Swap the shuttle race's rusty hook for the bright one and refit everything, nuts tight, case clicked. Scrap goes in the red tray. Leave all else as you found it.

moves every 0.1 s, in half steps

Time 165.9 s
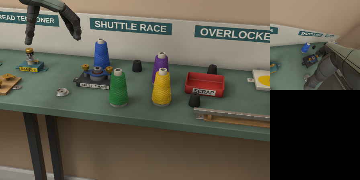C530 R439588492501600504592497539115t519487648i527625649m505626650r484626645e412571397

hold
Rm500498500
Ri497500500m500477498r500488501
Ri495500500m501448482r500451492
Ri493500499m502437455r502430465
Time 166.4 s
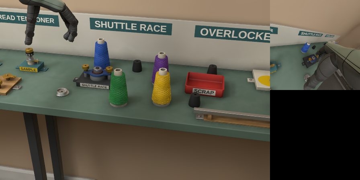C530 R439588492501600504592497539098t519487648i523624649m506583639r483590642e412571397

Rm502455450r503442438
Rm502482466r503474446
hold
Rm500499493
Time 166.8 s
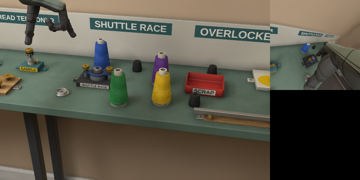C530 R439588492501600504592497539081t520487647i520621650m508553595r486548581e412571397

Ri500501500m500499494
R502500500502498500500t500503501i500497500
R504502500504496498500t500507501i500493500
R508504499508494497500t500510501i500491500
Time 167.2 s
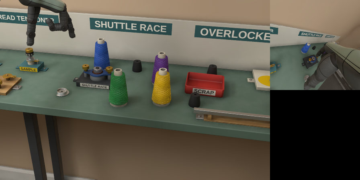C530 R439588492502600506591495541072t520492649i520615650m508552589r486548580e412571396

R512504499512492495500t500511500i500491500
R518506499516488493500t500510500i500490500
R522510500521482490500t500510500i500490498
R524512500523480488500t500510500i500490492
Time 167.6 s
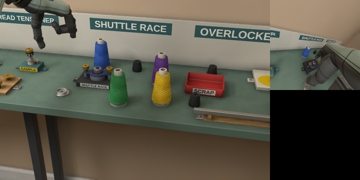C530 R444590493507598519585484550052t520506649i520601649m508552589r486548580e412573386

R526510498523482486500t500510495i501490486
R528510498523480484500t501511488i502491484
R528514500521478484500t501509484i502491489
R532516502515476485500t501507486i501496495
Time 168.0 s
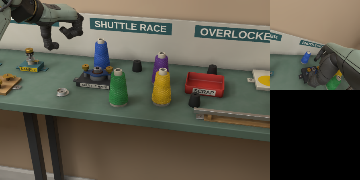C530 R450592494513593535574467559031t521520635i522588631m508552589r486548580e411573372

R538518503511474485500t501506491i500497498
R542518505503472488500t501505496i500496500
R543516507493472488500
R543514509487474493500i500498500
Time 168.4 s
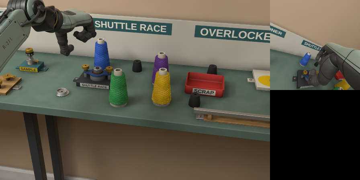C530 R459596495514592537556462574024t522525629i522584631m508552589r486548580e409573369

R539514509482478497500t500502500
R535512508478480500500t500503500
R531510508474480502500t500502499i500498499r500501499
R529508508474480504500t500501500i500501500
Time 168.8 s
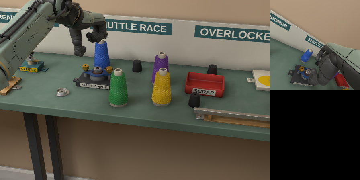C530 R467599496508597522543477587020t522528628i523583630m508552589r486548580e414573380

R529510508474480504500t500501500i500501500
R529512508476480506500
R529514508478480506500
R529516508482482505500
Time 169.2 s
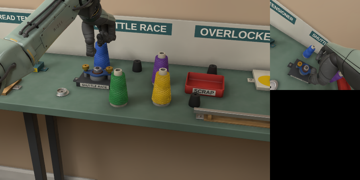C530 R472602497503600507531492595020t522529629i523584630m508552589r486549579e422571393

R525516506486484503500
R518514503492486503500
R512512501496492502500
R506506502498496500500
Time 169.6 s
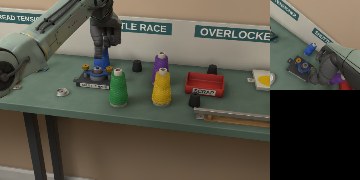C530 R476605498500600500521500598020t522529629i523584630m508552589r486549579e427569399

hold
hold
hold
hold
R496506500504500502500
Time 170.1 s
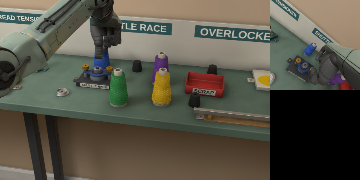C530 R476605498500600500520500598020t522529629i523584630m508552589r486549579e428569399

R490512503506500502500
R482524507508500503500
R479534510510500505500
R482540507508500503500
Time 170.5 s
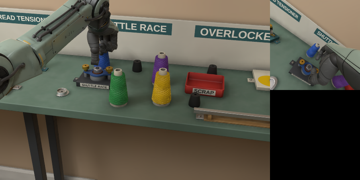C530 R473610499497600506520495598020t522529629i523584630m508552589r486549579e425570396

R488540503504500502500
R494532502
R498528500502500500500
R500524498
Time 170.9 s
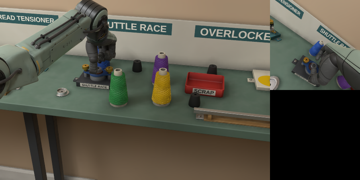C530 R471619500496600508520493598020t522529629i523584630m508552589r486549579e424571394

R502522498
R502512500
hold
hold
Rt500501500i500499500
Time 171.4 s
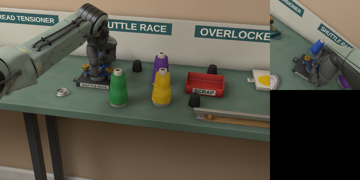C530 R472621500497600508520493598020t522529629i523584630m508552589r486549579e424571394

Rt500505500i500495500
hold
Ri500495500
Ri501495500
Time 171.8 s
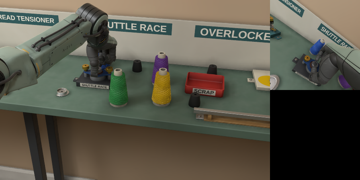C530 R472621500497600508520493598013t522533629i523580630m508552589r486549579e424571394

Rt500501500i501495500
Rt500502500i501495500
Rt501500500i499500500
Rt501509496i501491495m500500498r500500499
Rt502520490i504481489m500500496r500500496
Rt503527485i505475484
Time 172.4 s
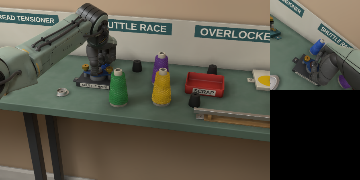C530 R472621500497600508520493598009t523536628i524575630m508552587r486549578e424571394

Rm500500496r500500497
Rt503528485i504473484m500500496r500500497
Rm500500496r500500497
Rt503528484i505473483m500500496r500501497
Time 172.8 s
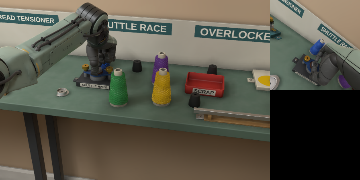C530 R471620500497600508520493598008t522536629i524575631m508552582r486549573e424571394

Ri506473482m500500496r500501497
hold
Rm500501497r500501497
hold
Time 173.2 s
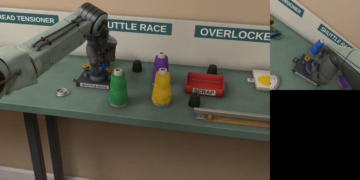C530 R471620500496600508520493598008t522536629i524575631m508552578r486550570e424571394

hold
Rm500501499r500501498
R500502500
R500500500
R500498500
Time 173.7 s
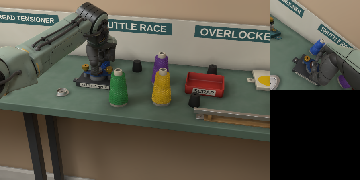C530 R471620500496600508520493598009t522536629i524575631m508554576r486552567e424571394

hold
R500494500
R500492500
R500490500
R500488500
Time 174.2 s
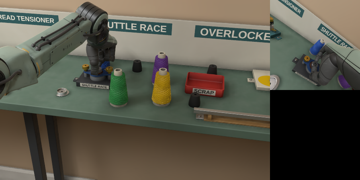C530 R471620500496600508520493598009t522536630i524574631m508554576r486552567e424571394

R500486500
R500482500
R500480500
R500486498
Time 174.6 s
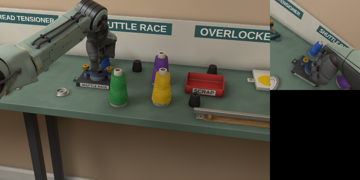C530 R471617500497600509520492598009t522536630i524574631m508554576r486552567e424571394

R500496500
R500496500
R500492500
R500488500
